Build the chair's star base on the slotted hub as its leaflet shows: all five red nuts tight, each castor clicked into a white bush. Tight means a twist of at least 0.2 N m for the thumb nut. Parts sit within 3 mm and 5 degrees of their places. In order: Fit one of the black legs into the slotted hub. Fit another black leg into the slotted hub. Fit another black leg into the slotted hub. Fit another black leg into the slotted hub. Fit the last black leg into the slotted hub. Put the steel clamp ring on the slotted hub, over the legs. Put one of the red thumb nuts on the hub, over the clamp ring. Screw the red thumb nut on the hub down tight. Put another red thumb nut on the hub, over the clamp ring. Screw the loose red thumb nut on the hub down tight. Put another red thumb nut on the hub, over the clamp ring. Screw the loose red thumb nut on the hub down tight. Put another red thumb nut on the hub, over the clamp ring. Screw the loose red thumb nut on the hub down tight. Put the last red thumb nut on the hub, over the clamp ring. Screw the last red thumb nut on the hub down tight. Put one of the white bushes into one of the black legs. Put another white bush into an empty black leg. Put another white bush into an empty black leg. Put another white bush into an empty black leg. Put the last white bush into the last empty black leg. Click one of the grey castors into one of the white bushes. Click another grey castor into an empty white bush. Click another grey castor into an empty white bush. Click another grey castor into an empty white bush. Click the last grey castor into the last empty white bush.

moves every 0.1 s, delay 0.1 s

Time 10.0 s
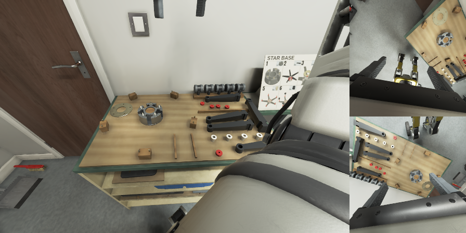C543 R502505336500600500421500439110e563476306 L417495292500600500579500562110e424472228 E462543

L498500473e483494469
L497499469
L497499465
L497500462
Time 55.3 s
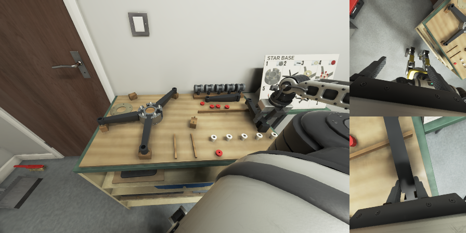C543 R603605350501599514600499496033e614531274 L412495242500600500579500562110e409474178 E462543

hold
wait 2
R500490500e500501498
R500478500e501501494
R500463500e500497493
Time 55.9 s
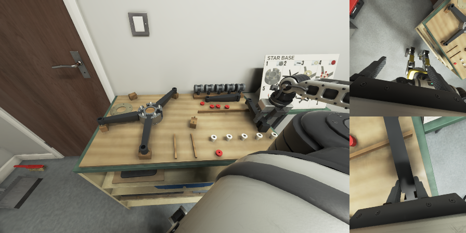C543 R603603350501599514600499496033e614531273 L412495242500600500579500562110e409475178 E462543

R499451501500499500500e500493495
R495444501500498500500e500493499 Le500501500
R489444503500497500500e499494505
R473453506500495500500e498496514
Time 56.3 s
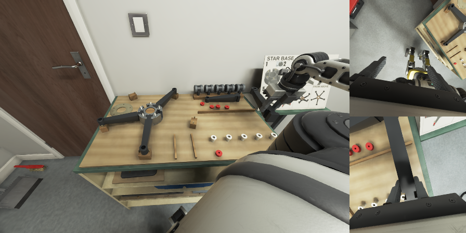C543 R602581350501599515600499498033e614529272 L412496242500600500579500562110e409475178 E462543

R455466510500493500500
R445478512500492500500
R441486512500492500500
R440491513501493501500
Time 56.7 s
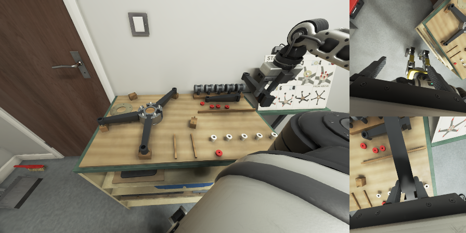C543 R585568354500599514600499507033e613528281 L412495242500600500579500562110e409475178 E462543

R440494513501493501500
R440497512501492500500
R439498513501492500500
R439499513500492501500
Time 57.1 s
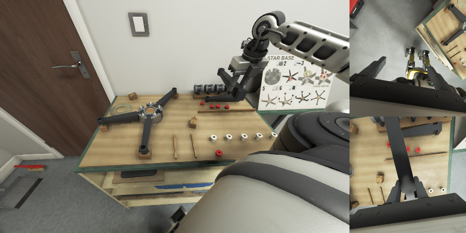C543 R559565359498599515598499518033e606528299 L412495242500600500579500562110e409475178 E462543

R440499513500492501500
R440500512501493500500
R440500512501493501500
R440499512501492501500e456504534
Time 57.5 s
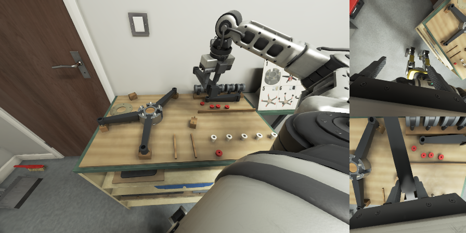C543 R532565365496599515596499529033e591532318 L412495242500600500579500562110e409475178 E462543

R439499512501492501500e453501531
R439499513501493500500e451501526
R440500513501493500500e448501522
R440501513501492501500
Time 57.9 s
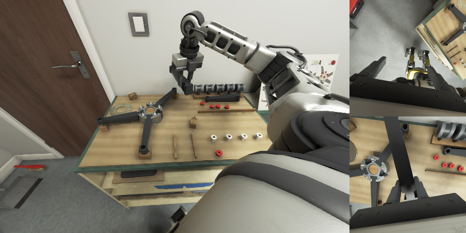C543 R505565371494599514592500540033e570534332 L412495242500600500579500562110e409475178 E462543

R440503512501492501500
R441507512501492501500
R441511513501492501500
R444518513502492501500
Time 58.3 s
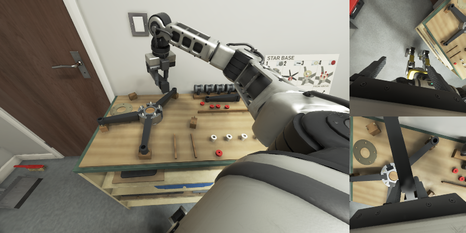C543 R476567376492599513586500552033e539534338 L412495242500600500579500562110e409475178 E462543

R447525512502492501500
R459535509501493501500
R472541507501495501500
R486537505501497500500
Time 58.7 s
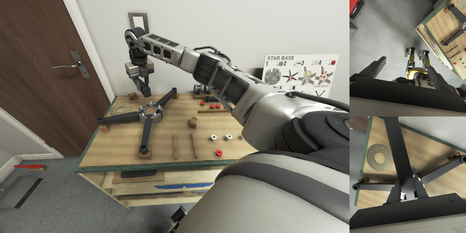C543 R456578380490599513580500560033e523536336 L412495241500600500579500562110e409475178 E462543

R496526503501498500500
R501513502
R502504501
hold
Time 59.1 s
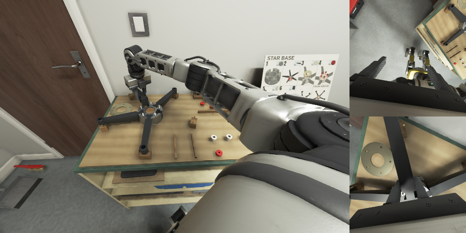C543 R453590381490599513578500563033e519541334 L413495242500600500579500562110e409475178 E462543

hold
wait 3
R500500500501500501500
R500501500
R500502500
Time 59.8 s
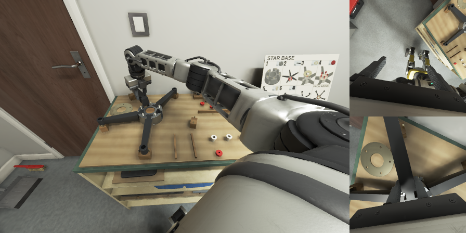C543 R453590381489598514578500563033e519541335 L412495242500600500579500562110e409475178 E462543

R500503500
R500504500
R500505500
R500506500
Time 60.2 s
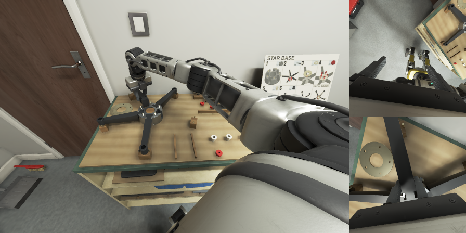C543 R453591381489598514578500563033e520542335 L412495242500600500579500562110e409475178 E462543

R500506500
R500505500
R500504500
R500505500
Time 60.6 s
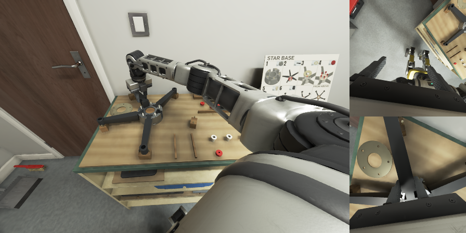C543 R453594381489598514578500563033e519543334 L412495242500600500579500562110e409475178 E462543

R500505500
R500505500
R500505500
R500505500
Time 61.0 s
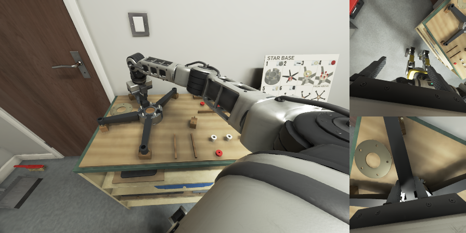C543 R453597381489598514578500563033e519544334 L412495242500600500579500562110e409475178 E462543

R500505500
R500505500
R500505500
R500505500
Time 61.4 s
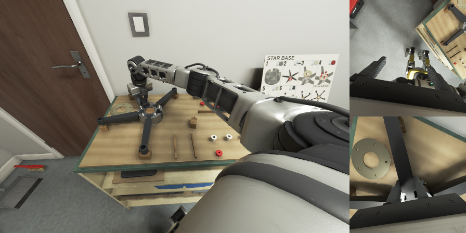C543 R453600381489598514578500563033e519545334 L412495242500600500579500562110e409475178 E462543

R500505500
R500504500
R500504500
R500505500
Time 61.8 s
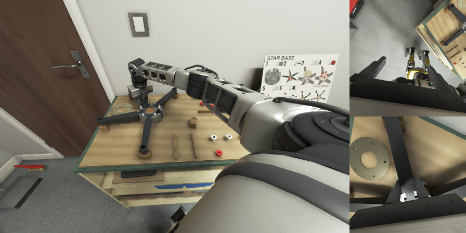C543 R453602381489598514578500563033e519546334 L412495242500600500579500562110e409475178 E462543

R500504500
hold
hold
R500501500500500501513
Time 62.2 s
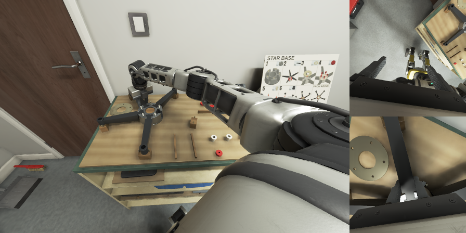C543 R453603381489598514578500563033e519547334 L412495242500600500579500562110e409475178 E462543

hold
hold
hold
R500495501
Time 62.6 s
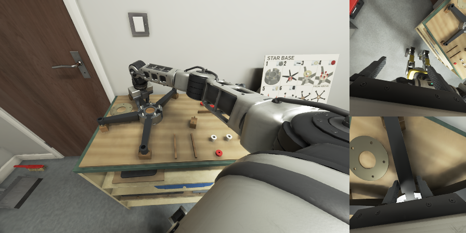C543 R453603381488598514578501563046e519547334 L412495242500600500579500562110e409475178 E462543

R500485501
R506476501500502500500
R516471502499506499500
R532474505498513499500
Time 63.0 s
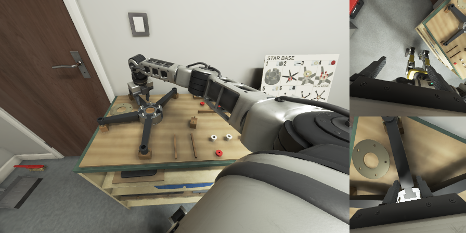C543 R455596382489598514579500561046e521544335 L412495242500600500579500562110e409475178 E462543

R549484508497520498500
R560492510496524498494
R563495510496526498500
R563496510497528497500
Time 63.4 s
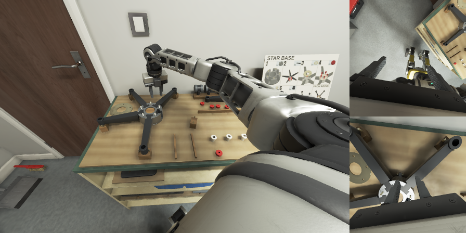C543 R477589385495599512594501534040e536542337 L412495242500600500579500562110e409475178 E462543

R563497510498530497500
R563497510499532497500
R563498509499534496500
R563499510500535496500
